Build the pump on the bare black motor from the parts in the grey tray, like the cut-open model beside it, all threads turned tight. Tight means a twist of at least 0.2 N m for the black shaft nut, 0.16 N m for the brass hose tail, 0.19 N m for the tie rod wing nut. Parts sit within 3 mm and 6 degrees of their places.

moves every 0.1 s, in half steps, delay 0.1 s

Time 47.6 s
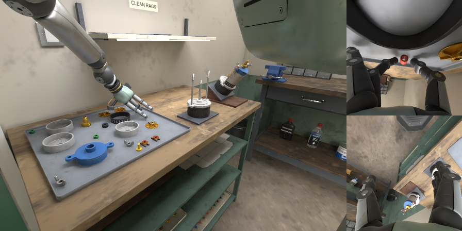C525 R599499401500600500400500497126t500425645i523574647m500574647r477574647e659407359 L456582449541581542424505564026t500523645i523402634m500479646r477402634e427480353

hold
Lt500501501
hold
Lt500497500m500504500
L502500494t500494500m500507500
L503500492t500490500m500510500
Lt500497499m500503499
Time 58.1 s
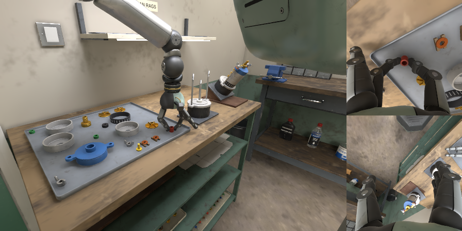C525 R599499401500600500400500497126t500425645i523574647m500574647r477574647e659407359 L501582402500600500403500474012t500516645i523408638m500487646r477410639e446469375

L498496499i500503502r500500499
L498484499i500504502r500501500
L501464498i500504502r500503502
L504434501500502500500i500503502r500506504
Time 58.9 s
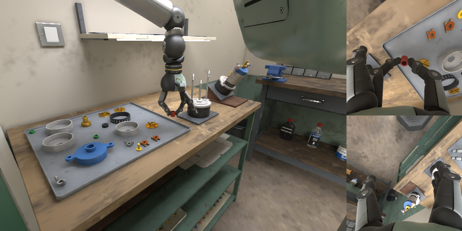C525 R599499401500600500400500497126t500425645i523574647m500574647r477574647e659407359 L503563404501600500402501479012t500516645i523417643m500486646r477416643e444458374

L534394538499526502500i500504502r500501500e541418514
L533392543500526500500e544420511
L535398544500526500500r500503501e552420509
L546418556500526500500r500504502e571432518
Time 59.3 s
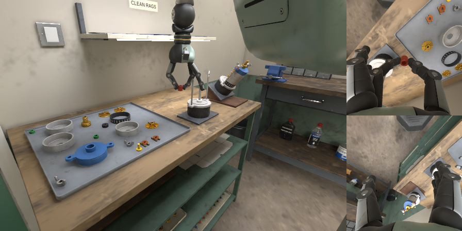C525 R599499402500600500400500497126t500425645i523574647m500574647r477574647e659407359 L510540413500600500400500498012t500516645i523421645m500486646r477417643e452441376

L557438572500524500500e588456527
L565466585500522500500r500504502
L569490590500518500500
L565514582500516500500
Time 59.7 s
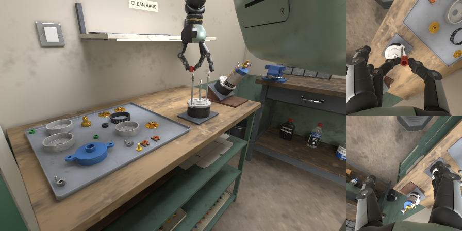C525 R599499401500600500400500497126t500425645i523574647m500574647r477574647e659408359 L522526428500600500401500516012t500516645i523422645m500486646r477420645e469431381

L553530564502514501500
L529544535503508500500
L506548509
L495532497
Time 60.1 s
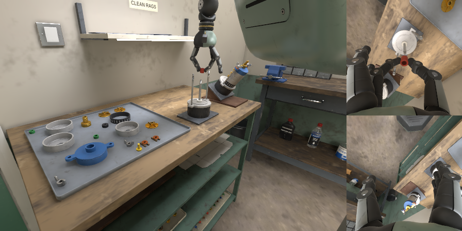C525 R600499402500600500400500497126t500425645i523574647m500574647r477574647e659407358 L534532443499600499403500526012t500516645i523422645m500486646r477422645e488437387

L493510495
hold
hold
hold
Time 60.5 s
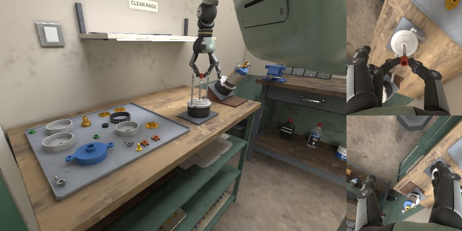C525 R599499401500600500400500497126t500425645i523574647m500574647r477574647e659407358 L533536442500600500403500526012t500516645i523422645m500486646r477422645e487440388

L498502499
L497508498
L497510498
L498508496
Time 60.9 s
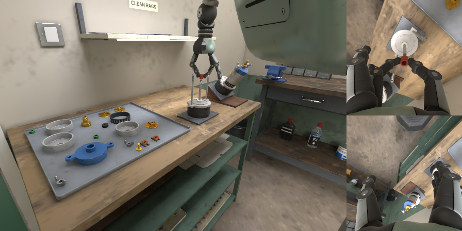C525 R599499401500600500400500497126t500425645i523574647m500574647r477574647e659408358 L533537443500600500403500526012t500516645i523422645m500486646r477422645e487440388

L500508497
L500508497
L500508497
L498508496
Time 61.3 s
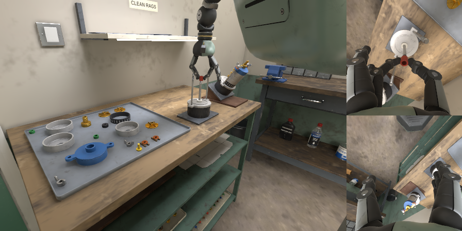C525 R599499401500600500400500497126t500425645i523574647m500574647r477574647e659408358 L533539443500600500403500526012t500516645i523422645m500486646r477422645e487442389

L498508496
L498508496
L500510497
L500508497
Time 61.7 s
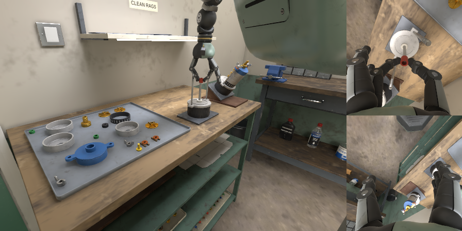C525 R599499401500600500400500497126t500425645i523574647m500574647r477574647e659408358 L533542443500600500403500526012t500516645i523422645m500486646r477422645e487443389

L500504497
hold
hold
L500514497
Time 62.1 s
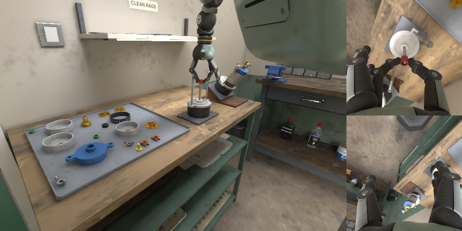C525 R599499401500600500400500497126t500425645i523574647m500574647r477574647e659408358 L533543443500600500403500526012t500516645i523422645m500487646r477422645e488444389

L500530497e511518505
L498546499e513526506
L498554499
L500560497
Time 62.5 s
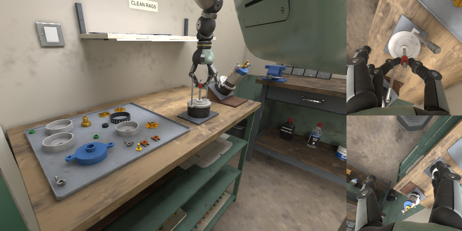C525 R599499401500600500400500497126t500425645i523574647m500574647r477574647e659407359 L533549443500600500403500526012t500516645i523422645m500487646r477422645e489447390

L500552497
L500538497
L500522497
hold
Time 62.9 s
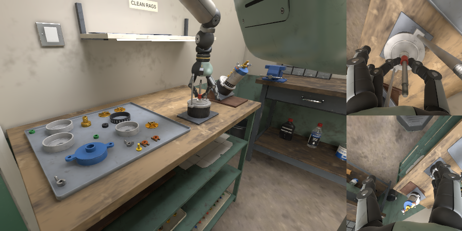C525 R599499401500600500400500497126t500425645i523574647m500574647r477574647e659407358 L533561443500600500403500526012t500516645i523422645m500487646r477422645e490454391

L500502497
hold
hold
L501498498500498500500t500493498m500509497
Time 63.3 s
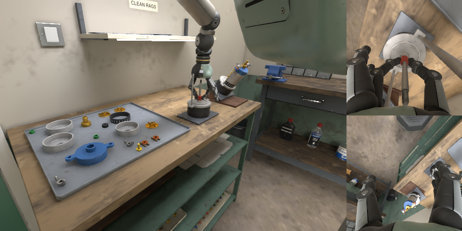C525 R599499401500600500400500497126t500425645i523574647m500574647r477574647e659407358 L533562443500600500403500526012t500516645i523422645m500487646r477422645e490455391

L501498498500496500500t500498499m500503499
L500500497500494500500t500501500m500499500
L500498497500494500500
L500498497500498500500m500499500
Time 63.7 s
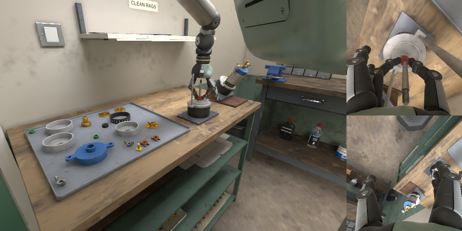C525 R599499401500600500400500497126t500425645i523574647m500574647r477574647e659407359 L533562443500600500403500523014t500517645i523422645m500486647r477422645e490455391

L498498499500504500500t500501500m500499500
L498494499500506500500t500503500m500497500
L500486497500506500500t500507500i500492496m500493500r500492496
L498474496t500510500i500485491m500490500r500486492
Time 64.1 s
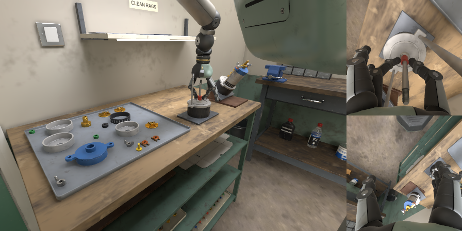C525 R599499401500600500400500497126t500425645i523574647m500574647r477574647e659407358 L533562443500600500403500524017t500519645i523422645m500484647r477422645e490455391

L498456496t500511500i500483490m500488500r500483489
L500424497t500512500i500485490m500488500r500484489
L500398497t500512500i500488492m500488500r500489492e494436488
L497380498t500513500i500492494m500488500r500493495e496428485
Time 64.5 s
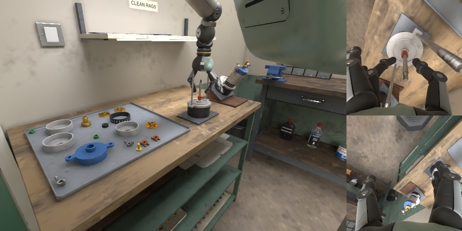C525 R599499401500600500400500497126t500425645i523574647m500574647r477574647e659407358 L533552443500600500403500526039t500529645i523406636m500473647r477406636e489449390

L488382496500500500500t500513500m500488500r500495496e491432481
L449412489503500500500t500513500i500498498m500487500e453446477
L406454481506500499500t500513500m500487500e413468471
L380482477507500497500t500513500m500488500e391484463
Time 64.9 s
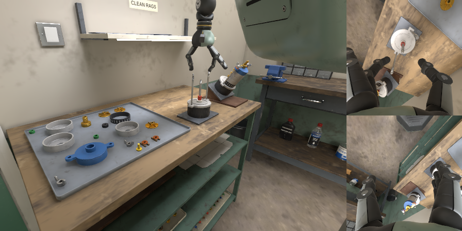C525 R600499401500600500400500497126t500425645i523574647m500574647r477574647e659407359 L529529442500600501403500526066t500543646i523398630m500459647r477398630e483434386

L373500475507500497500t500513499i500497497m500488499e391494458
L378518469507500497500t500510499i500497498m500490499e394504453
L386534464509500497500
L400556462511500498500t500504500i500497497m500497500
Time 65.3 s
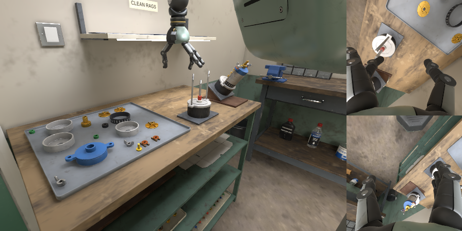C525 R599499401500600500400500497126t500425645i523574647m500574647r477574647e659407359 L502528437502600507403500526094t500556645i523400631m500445646r477398629e458432376

L412576458511500498500e411556453
L422588455511500498500i500499499e416568449
L424590455512500496500e424572445
L424586459512500496500e432574440
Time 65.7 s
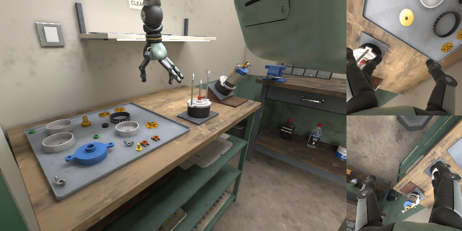C525 R599499401500600500400500497126t500425645i523574647m500574647r477574647e659407359 L482544429504599515403500526101t500560645i523397629m500442646r477398629e437443365

L418582464512500496500e434578430
L404568477512500496500e444566427
L392554488512498496500e456544430
L393540499512498496500e470524445
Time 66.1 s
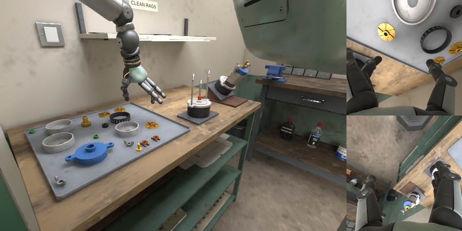C525 R599499401500600500400500497126t500425645i523574647m500574647r477574647e659407359 L463562423507597524403500526101t500560645i523397629m500442646r477398629e422458349

L403534503511500498500
L434536503
L470538501503500500500e501526498
L493524500
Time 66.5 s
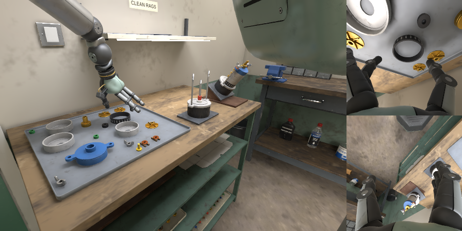C525 R599499401500600500400500497126t500425645i523574647m500574647r477574647e659407359 L442571423509595531403501526101t500560645i523397629m500442646r477398629e417463340

L500508497
L503498500502500501500
L502498497
L502498497
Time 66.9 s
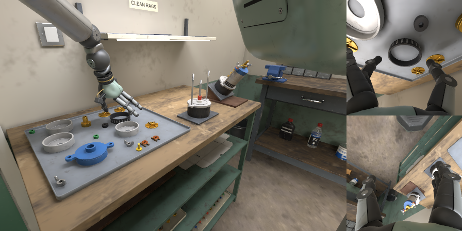C525 R599499401500600500400500497126t500425645i523574647m500574647r477574647e659407359 L441574424509595531403501526101t500560645i523397629m500442646r477398629e417465340

L503506502
L503518509
L504526512
L505528511
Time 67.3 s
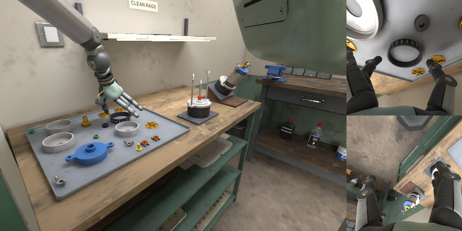C525 R599499401500600500400500497126t500425645i523574647m500574647r477574647e659407359 L441576425509595531403500526101t500560645i523397629m500442646r477398629e418466342

L505522506
L503512502
L503504500
hold
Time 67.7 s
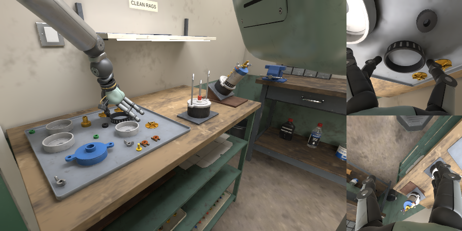C525 R599499401500600500400500497126t500425645i523574647m500574647r477574647e659407359 L442582427509595531403500526101t500560645i523397629m500442646r477398629e420469345

hold
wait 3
L503496500
hold
hold
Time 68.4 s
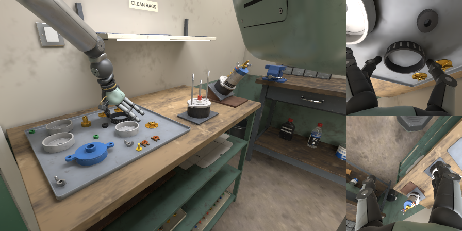C525 R599499401500600500400500497126t500425645i523574647m500574647r477574647e659407359 L442582427509595531403500526101t500560645i523397629m500442646r477398629e420469345

hold
Lt500496500m500504500
Lt500492500m500508500
L501498496t500489500m500511500
Lt500498500i500501501m500504500
Lt500496501i500504504m500508501r500504503
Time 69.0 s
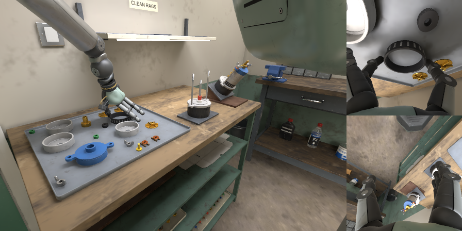C525 R599499401500600500400500497126t500425645i523574647m500574647r477574647e659407359 L442582427509595531403500526089t500555645i523397629m500448646r477398629e420469345

Lt500493501i500506505m500512501r500506505
Li500506505m500513500r500506505
Lt500490500i500506505m500513500r500506505
Lt500489499i500506505m500514499r500506505
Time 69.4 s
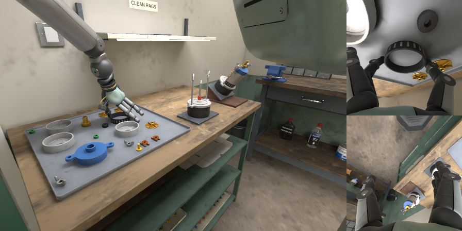C525 R599499401500600500400500497126t500425645i523574647m500574647r477574647e659407359 L442582427509595531403500526085t500553646i523402633m500451647r477402633e420469345

Li500507505r500507505
Lr500507504
Li500504503r500506504
Li500505503r500506504
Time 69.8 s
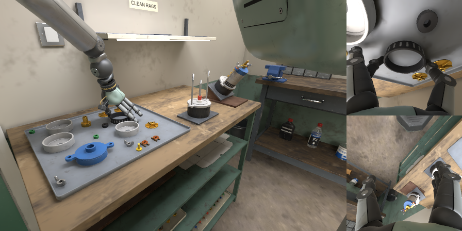C525 R599499401500600500400500497126t500425645i523574647m500574647r477574647e659407359 L442582427509595531403500526084t500552645i523410639m500451647r477410639e420469345

L503488500t500492501m500513500r500507504
L503470500t500493501i500502501m500511500r500504502
L520458492500496500500t500494500i500502501m500510500r500501500
L549456478500492500500t500494500m500509500r500501500
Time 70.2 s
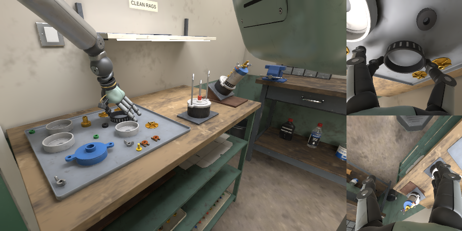C525 R599499401500600500400500497126t500425645i523574647m500574647r477574647e659407359 L442579427509595531403500526084t500552645i523414642m500451647r477417643e419468344

L579464467500486500500
L602482459500482500500t500495500m500508500e507494515
L614494455500480500500i500500499r500499499
L617498455499480502500i500499499r500498499
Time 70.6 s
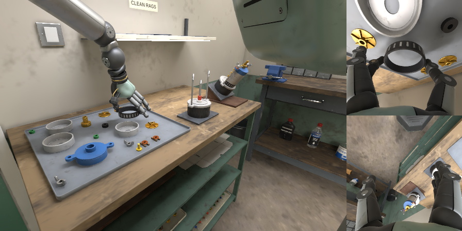C525 R599498401500600500400500497126t500425645i523574647m500574647r477574647e659407359 L457573421506595532401501516085t500553645i523415642m500451647r477418643e419466343

L615500454499482502500i500499499r500497499
L613498454500482500500r500497499e543506567
L606500457500482500500m500508500r500498499
L596506460500482500500
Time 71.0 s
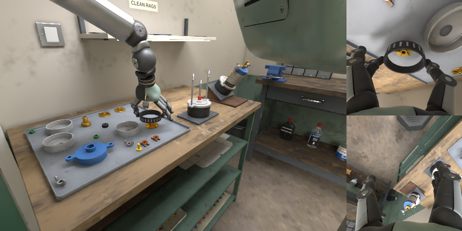C525 R599499401500600500400500497126t500425645i523574647m500574647r477574647e659407359 L482573411501595532400500502085t500553645i523415641m500450647r477415642e425467354

L572518470500486500500r500499499
L543530481
L517534493500496497500
L503532495
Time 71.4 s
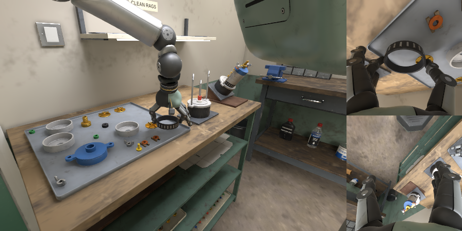C525 R599499401500600500400500497126t500425645i523574647m500574647r477574647e659407359 L498577405497595533400500492085t500553645i523415641m500451647r477414641e436472366

L498522496500500500500
L500510497
hold
hold
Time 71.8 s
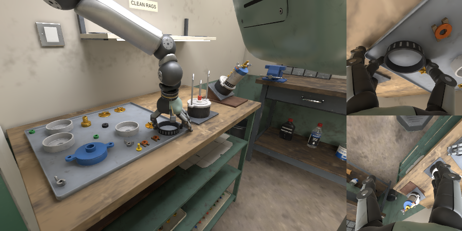C525 R599499401500600500400500497126t500425645i523574647m500574647r477574647e659407359 L498582404498595532400500491085t500553645i523414641m500451647r477414641e437475366

hold
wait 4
Lt500497500m500504500
L498498499497500500500t500499500m500500501
L499496502488500499500t500501500m500499500
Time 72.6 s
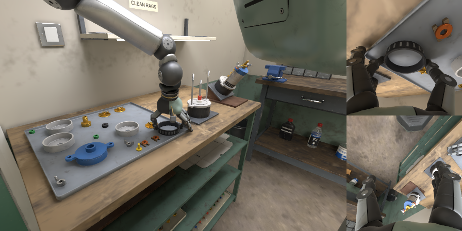C525 R599499401500600500400500497126t500425645i523574647m500574647r477574647e659408359 L498582404498595532400500491085t500553645i523414641m500451647r477414641e437475366

L500492503477500498500
L500492503468500497500t500502500m500500499e523478526
L499492504465498498500t500502500m500499500e531484529
L500494503470500498500t500506500i500499499m500495500r500499499e527494524
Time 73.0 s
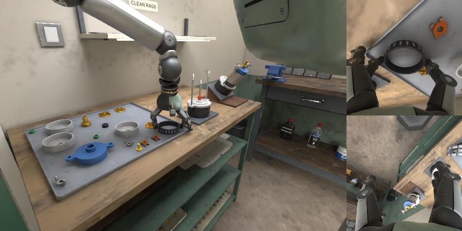C525 R599499401500600500400500497126t500425645i523574647m500574647r477574647e659407359 L498581404499599517400500492088t500554645i523414641m500449647r477414641e439472369

L502496501478500500500t500507500i500491495m500493500r500491495
L500498500488500499500t500505500i500488492r500488492
Li500488491r500488491
Li500494495r500495496
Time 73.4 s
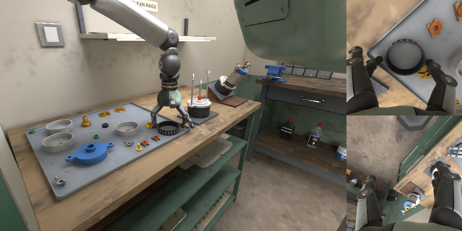C525 R599499401500600500400500497126t500425645i523574647m500574647r477574647e659407359 L498581405500600500400500491099t500560645i523406637m500443646r477406636e443471373

Li500496497r500494494
hold
L500504497i500496497r500496497
L500508497i500496496r500498498
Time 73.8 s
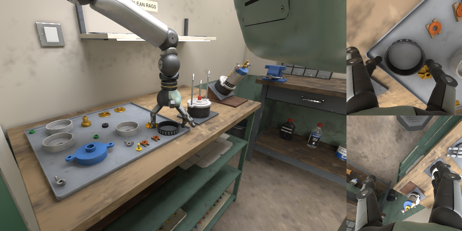C525 R599499401500600500400500497126t500425645i523574647m500574647r477574647e659407359 L498581405500600500400500491100t500560645i523403634m500442646r477402633e443471373

Li500496496r500497497
Lr500496497
Li500498498
hold
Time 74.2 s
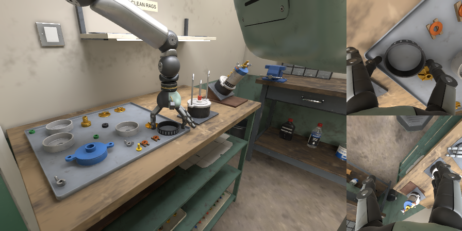C525 R599499401500600500400500497126t500425645i523574647m500574647r477574647e659407359 L498582405500600500400500491101t500560645i523402633m500442646r477400631e444472373

Lt500498500i500495496m500502500
Lt500494500m500506500
Lt500491500m500509500
Lt500489500m500506500
Lm500506500
